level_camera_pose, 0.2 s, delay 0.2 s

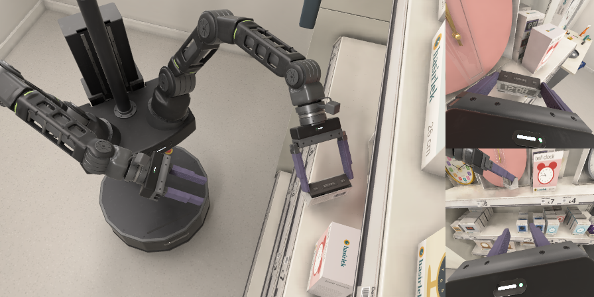R -55 892 409, 90 41 -14, -11 -11 -99, 51. L 257 824 405, 25 57 -78, -95 0 -30, 104. Camera 2115, 0 86 51, 100 0 0
R486723352590541486489489401051 L564706351525557422405500470104

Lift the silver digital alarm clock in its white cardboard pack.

R509716356592539495497493400051 L564703359518557420402500478095
